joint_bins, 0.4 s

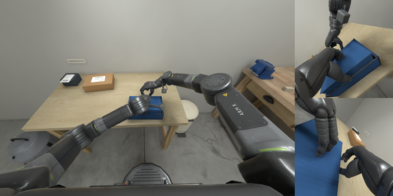R joints 84 10 -123 43 -7 44 90, 594 0 933, 4 24 -97, 16 96 24, 26, tips 16 26 125, 24 67 125, 6 67 125, -10 40 66, -21 39 60. L joints 43 16 -61 110 10 -88 56, 458 -7 961, 12 -3 -99, -98 17 -13, 72, tips 13 -5 126, 21 -91 126, 2 -94 125, -13 -94 122, -27 -94 107. Torso joints 389. Base. Head -1 48. Camera 72 -1 1480, 67 -1 -74, -2 -100 0

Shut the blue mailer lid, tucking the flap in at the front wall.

133 129 127 130 128 129 132 69 128 128 128 128 128 128 128 128 128 128 128 128 128 128 128 127 126 128 130 145 113 128 169 128 127 128 128 128 128 128 128 128 128 128 128 128 128 128 129 128 128 128 128 128
